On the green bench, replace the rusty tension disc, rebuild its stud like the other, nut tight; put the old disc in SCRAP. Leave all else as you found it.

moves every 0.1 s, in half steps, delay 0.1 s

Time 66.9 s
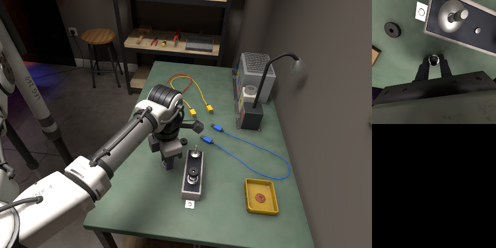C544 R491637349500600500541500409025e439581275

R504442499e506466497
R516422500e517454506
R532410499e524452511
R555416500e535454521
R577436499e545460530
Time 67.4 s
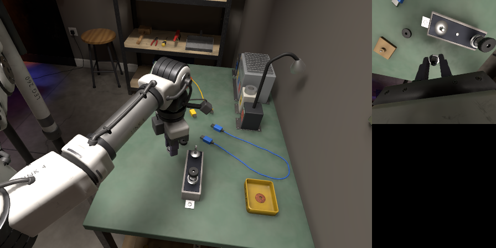C544 R498617349500600500541500409025e444570277

R579466499
R560496497
R536512497
R516510500
R504504499
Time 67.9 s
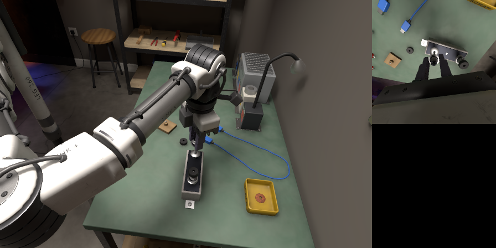C544 R511614348500600500541500409025e451568282

hold
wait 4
R500502500
R500504500
R500506500
R500508500
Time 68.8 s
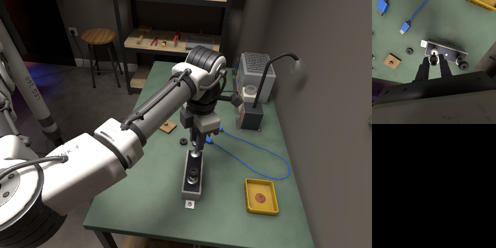C544 R511615348500600500541500409025e451569283

R500510500
R500508498
R500506498
R500508500
R500512500
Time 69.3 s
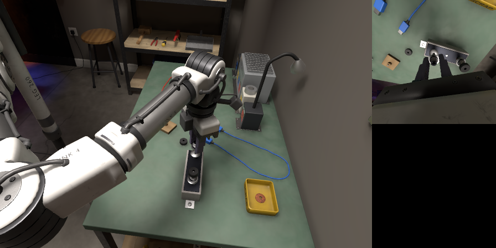C544 R511617348500600500541500409025e451570282

R500512500
R500512500
R500512500
R500512500
R500510500
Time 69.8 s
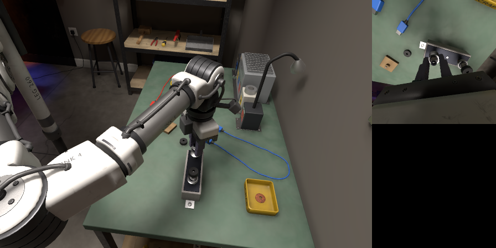C544 R511620348500600500541500409025e451572282

R500510500
R500512500
R500510500
R500506500
hold
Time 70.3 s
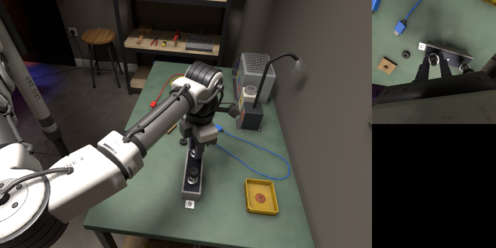C544 R511623348500600500541500409025e450573282

hold
R500502500500500500513
hold
hold
hold
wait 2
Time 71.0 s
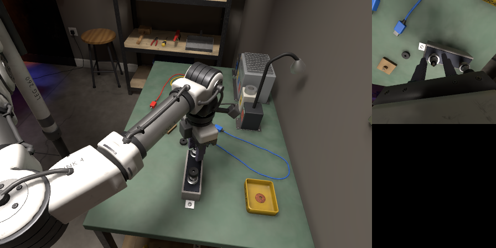C544 R511623348500600500541500409038e450574282

R500498500
R500486500e502488502
R500474500e500478498
R500464500
R497460507
R490466530
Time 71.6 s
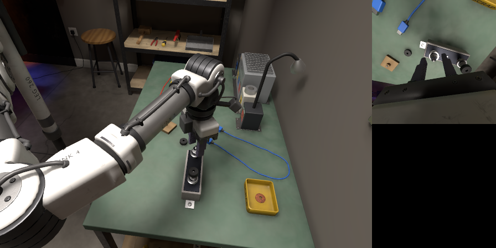C544 R511617348500600500541500409038e450570282

R479482553
R470510575
R470538583e535514535
R474566572e531528534
R481580551e520536523
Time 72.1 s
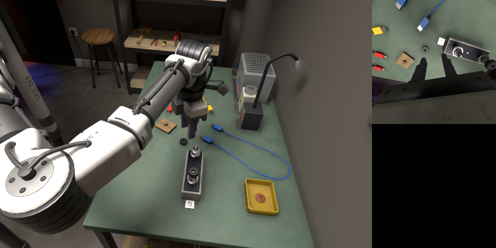C544 R505619365500600500541500409038e457570288

R490572528
R497550510
R499526504
hold
hold
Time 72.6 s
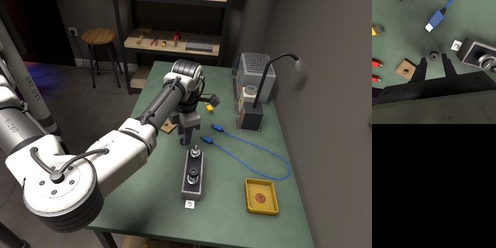C544 R503633370500600500541500409038e460577292

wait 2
R502510498
R502520498
R500522500
R500518500
R500512500
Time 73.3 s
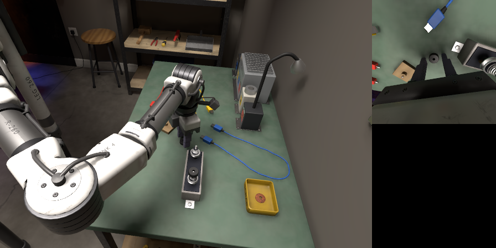C544 R503637370500600500541500409038e459580292

R500506500
hold
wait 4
R500500500500500500478
hold
hold
